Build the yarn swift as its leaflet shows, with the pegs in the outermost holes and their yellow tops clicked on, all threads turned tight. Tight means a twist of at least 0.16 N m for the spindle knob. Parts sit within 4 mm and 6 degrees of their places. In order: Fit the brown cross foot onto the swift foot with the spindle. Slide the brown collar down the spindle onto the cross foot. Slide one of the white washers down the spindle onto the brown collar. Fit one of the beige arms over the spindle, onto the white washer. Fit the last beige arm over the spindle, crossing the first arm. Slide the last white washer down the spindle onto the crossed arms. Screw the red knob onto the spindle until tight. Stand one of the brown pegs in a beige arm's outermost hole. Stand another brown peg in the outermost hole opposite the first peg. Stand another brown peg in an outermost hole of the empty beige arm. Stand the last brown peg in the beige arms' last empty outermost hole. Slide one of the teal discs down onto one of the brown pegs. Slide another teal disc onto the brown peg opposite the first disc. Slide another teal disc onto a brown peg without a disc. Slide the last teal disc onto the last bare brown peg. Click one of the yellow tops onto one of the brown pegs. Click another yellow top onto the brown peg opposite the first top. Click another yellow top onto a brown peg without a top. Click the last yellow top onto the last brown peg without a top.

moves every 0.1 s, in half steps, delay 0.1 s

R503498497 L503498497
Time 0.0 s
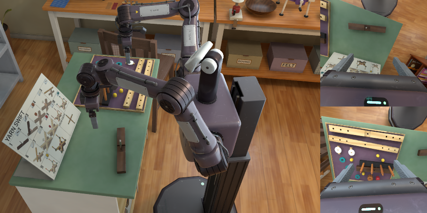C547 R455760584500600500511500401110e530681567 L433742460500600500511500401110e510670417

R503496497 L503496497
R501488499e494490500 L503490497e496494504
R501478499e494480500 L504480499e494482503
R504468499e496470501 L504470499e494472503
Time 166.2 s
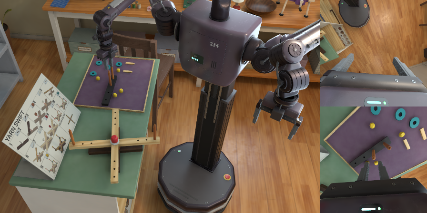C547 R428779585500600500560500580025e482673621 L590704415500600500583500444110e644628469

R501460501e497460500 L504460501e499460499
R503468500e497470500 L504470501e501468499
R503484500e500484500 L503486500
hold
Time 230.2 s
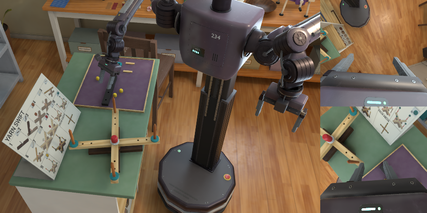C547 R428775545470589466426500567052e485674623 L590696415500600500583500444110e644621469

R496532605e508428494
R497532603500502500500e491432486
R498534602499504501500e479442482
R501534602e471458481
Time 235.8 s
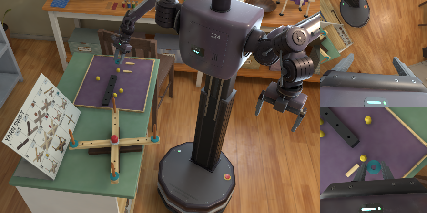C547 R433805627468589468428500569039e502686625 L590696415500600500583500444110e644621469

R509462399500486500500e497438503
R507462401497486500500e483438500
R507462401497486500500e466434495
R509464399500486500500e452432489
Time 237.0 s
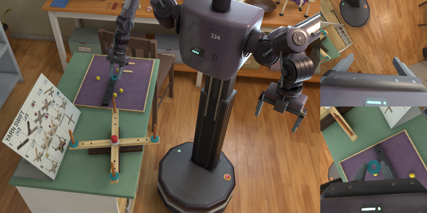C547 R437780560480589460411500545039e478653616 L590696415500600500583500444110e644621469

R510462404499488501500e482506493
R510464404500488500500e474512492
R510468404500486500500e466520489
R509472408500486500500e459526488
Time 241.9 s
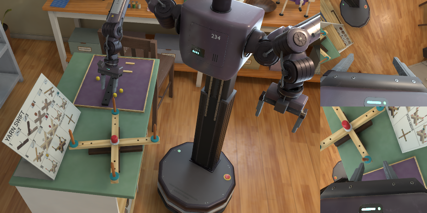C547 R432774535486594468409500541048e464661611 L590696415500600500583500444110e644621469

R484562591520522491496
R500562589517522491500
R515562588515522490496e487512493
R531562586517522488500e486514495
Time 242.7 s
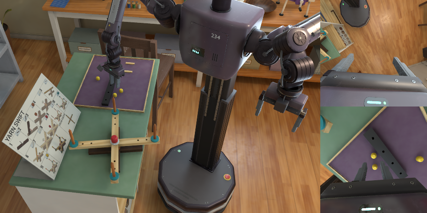C547 R438801572497600497427500569036e455666606 L590696415500600500583500444110e644621469

R523536525504508496500
R514520514503504497500
hold
hold
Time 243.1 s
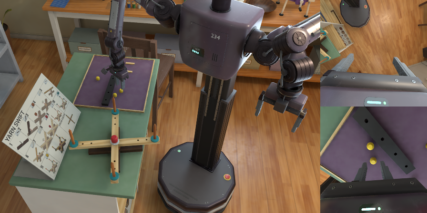C547 R442808577500600500431500572036e452668603 L590696415500600500583500444110e644621469

hold
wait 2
R501500499
hold
hold
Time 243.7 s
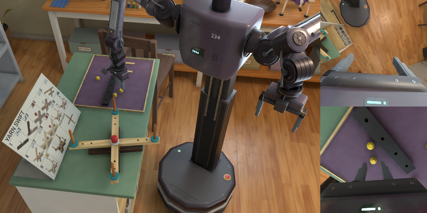C547 R442808576500600500431500572036e452669603 L590696415500600500583500444110e644621469

hold
R503508500
R501520499
R500526500
R500526500
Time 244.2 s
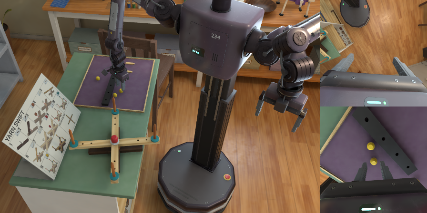C547 R442811576500600500431500572036e450671601 L590696415500600500583500444110e644621469

R501526501
R503524500
R503514500
hold
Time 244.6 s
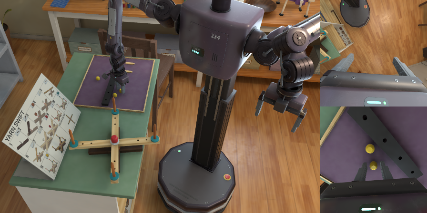C547 R442817576500600500431500572036e447675598 L590696415500600500583500444110e644621469

hold
R501498501500500500464
hold
hold
hold
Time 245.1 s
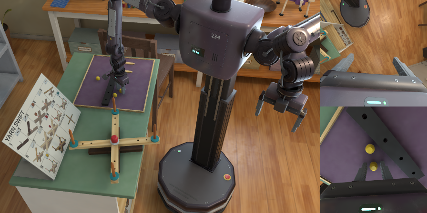C547 R442817576500600500431500572029e447675598 L590696415500600500583500444110e644621469

hold
hold
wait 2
R503490500
R501478499
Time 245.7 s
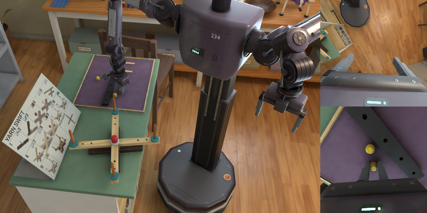C547 R442817576500600500431500572021e447675598 L590696415500600500583500444110e644621469

R494452480500498500500
R485430458500494500500e530472529
R475436434500490500500e517488517
R468452418500488500500e496512496
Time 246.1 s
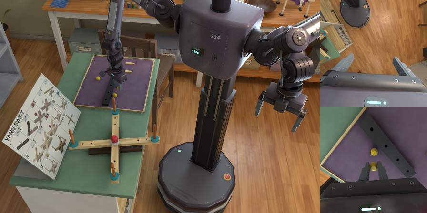C547 R438804567500600500428500569021e452670603 L590696415500600500583500444110e644621469

R464462408500488500500
R462464407500486500500
R464466408500486500500
R465466410500488500500
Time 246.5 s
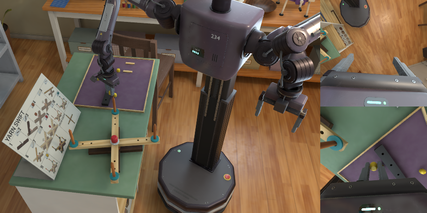C547 R430796547500600500421500561021e447675598 L590696415500600500583500444110e644621469

R466464411500488500500
R466462411500486500500
R465464410501486501500
R464464408501488501500
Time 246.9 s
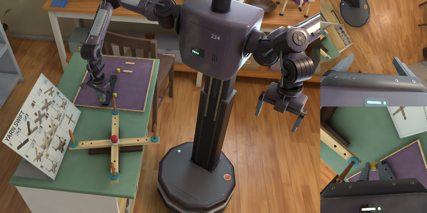C547 R421789527500600500415500553021e440681588 L590696415500600500583500444110e644621470

R464466408500488500500e468520432
R465466410500486500500
R465462410500486500500
R466464411500488500500
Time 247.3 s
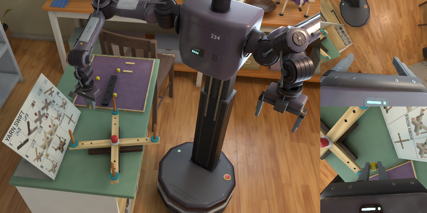C547 R412781507501600500410500544021e433685572 L590696415500600500583500444110e644621470

R465464410499488501500
R465464410500488503500
R468466413501488501500e493492401
R468470416500488500500e497474397
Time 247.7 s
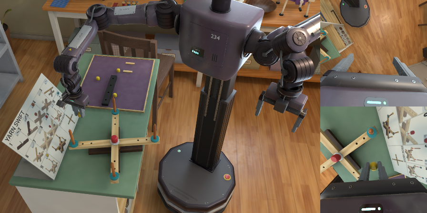C547 R404774486500600500407500536021e430686552 L590696415500600500583500444110e644621470

R471478427499488501500e503470408
R478488442499490501500e509474422
R484502459499494501500e511482435
R488510475e509492450
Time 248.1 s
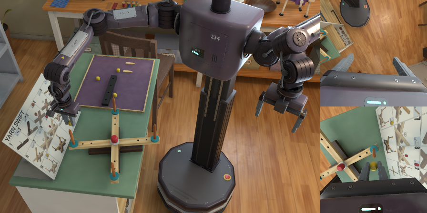C547 R398771473500600500404500529021e431680535 L590696415500600500583500444110e645621470

R496508490499498501500e505498474
R501502499e501504487
Le494498494
hold
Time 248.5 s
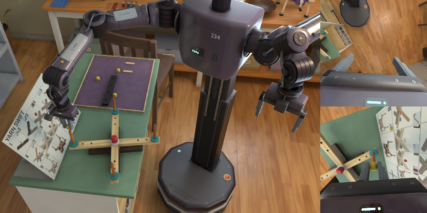C547 R397773471500600499404500528021e432680533 L590696415500600500583500444110e645621470

hold
hold
hold
R503500503
hold
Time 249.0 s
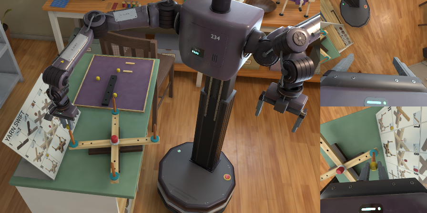C547 R397773471500600500404500528021e432681533 L590696415500600500583500444110e644621470

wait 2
R501502501
R501506499
R503508500
R503506503
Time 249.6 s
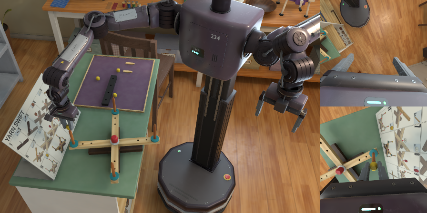C547 R397774471500600500404500528021e432681532 L590696415500600500583500444110e644621470

R503506506
R503506506
R503510506
R501512501
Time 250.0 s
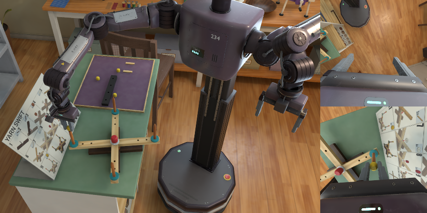C547 R398776471500600499404500528021e432682533 L590696415500600500583500444110e645621470

R503508500
R503502500
hold
hold
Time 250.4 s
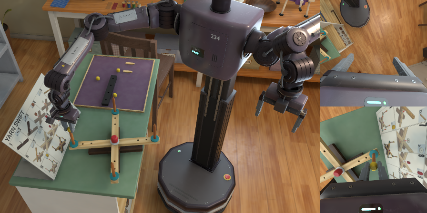C547 R397778471500600500404500528021e432683532 L590696415500600500583500444110e644621470

R494512503501500493500
R489526503503500486500
R493530499501500490500
R499526499501500496500
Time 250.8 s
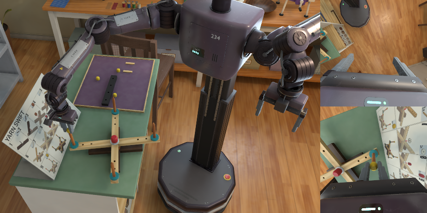C547 R396781471506600500404506528021e435686525 L590696415500600500583500444110e644621470

R504522504
R506520506
hold
R504514504
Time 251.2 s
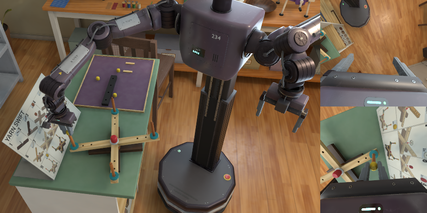C547 R395783471507600501404506529021e436687522 L591696415499600500583501444110e644621470

R506500506500500500500
R506486506500500503500
R510480507499500507500
R516474507499500513500
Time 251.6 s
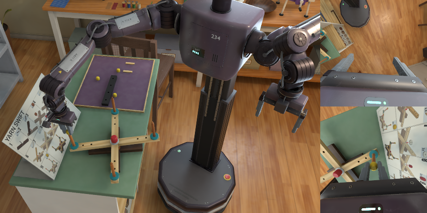C547 R396781471506600501404506529021e435686525 L590696415500600500583500444110e644621470

R511470506499500510500
R507472504
R504484501
hold
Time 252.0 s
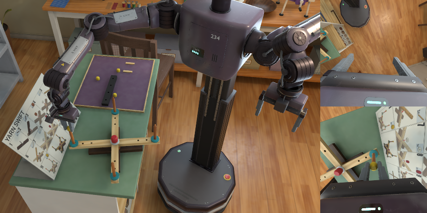C547 R398775471500600500404500528021e432682532 L590696415500600500583500444110e644621470

hold
hold
hold
hold
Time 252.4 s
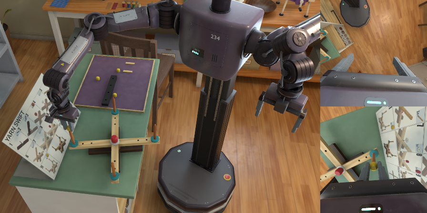C547 R397775471500600500404500528021e432682532 L590696415500600500583500444110e645621470

R503496503
R503496503
hold
R501498501
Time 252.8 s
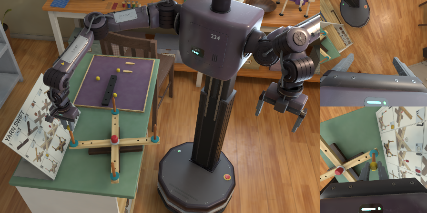C547 R398775471500600500404500529021e432682532 L590696415500600500583500444110e644621470

hold
hold
hold
R501506504
R503512506e504500496
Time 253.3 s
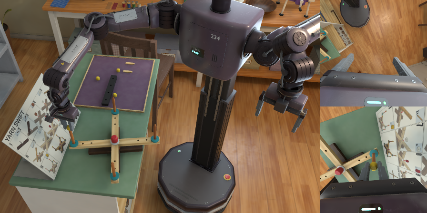C547 R397775471500600500404500529021e432682532 L590696415500600500583500444110e644621470

R503512506
R503504503500500500513
hold
hold
